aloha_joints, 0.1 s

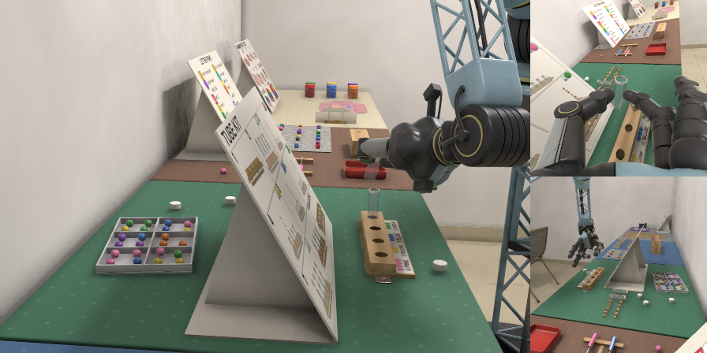R joints -19 54 30 109 -60 101 -78, 532 153 150, 6 -94 -33, -96 4 -28, 14, tips 0 -19 175, 30 99 175, 0 18 178, -30 99 175. Torso joints 498. Base. Camera 1054 1055 402, -31 -91 -27, -95 32 1
[-0.330, 0.936, 0.516, 1.910, -1.045, 1.765, -1.362, 0.09, 0.000, -0.019, 0.175, 0.030, 0.099, 0.175, 0.000, 0.018, 0.178, -0.030, 0.099, 0.175, 0.498, 0.000, 0.000, 0.000]

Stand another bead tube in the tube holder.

[-0.374, 1.050, 0.503, 1.850, -1.087, 1.823, -1.593, 0.00, 0.000, -0.014, 0.173, 0.030, 0.100, 0.175, 0.000, 0.007, 0.174, -0.030, 0.099, 0.175, 0.499, 0.000, 0.000, 0.000]
